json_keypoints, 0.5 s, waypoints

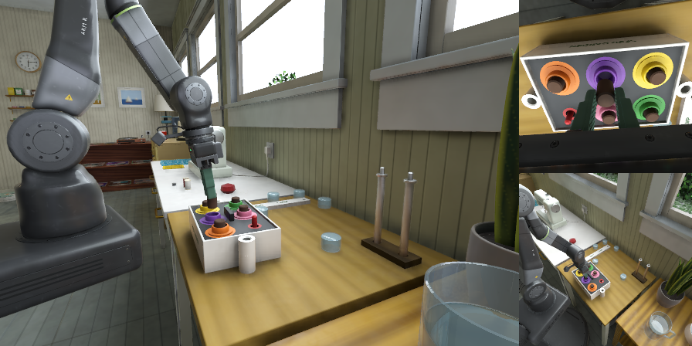R 332 -130 138, 13 -5 -99, 35 94 0, 23. Base. Camera 13 -668 298, 65 73 -19, 74 -67 -1
{"arm": {"points": [316.5, -124.6, 256.7, 324.4, -150.4, 137.8, 339.6, -110.4, 137.9]}, "base": [0.0, 0.0, 0.000]}

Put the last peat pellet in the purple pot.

{"arm": {"points": [316.2, -124.8, 232.1, 324.7, -149.1, 113.2, 338.7, -112.1, 113.3]}, "base": [-0.1, 0.2, 0.000]}
